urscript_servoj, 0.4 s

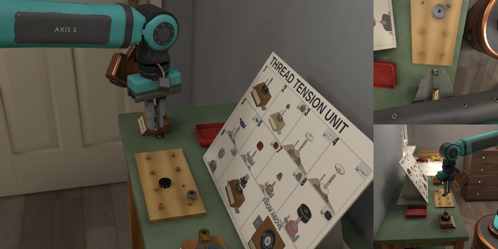R joints -37 -1 102 0 79 -88, 529 351 102, 0 0 -100, -82 -58 0, 12. Camera 664 -532 616, -6 86 -50, 100 8 2
servoj([-0.6447, -0.0167, 1.7736, -0.0033, 1.3821, -1.5386])
rq_move(227)

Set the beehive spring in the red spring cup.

servoj([-0.8048, 0.0933, 1.6317, 0.0036, 1.4110, -1.1518])
rq_move(233)
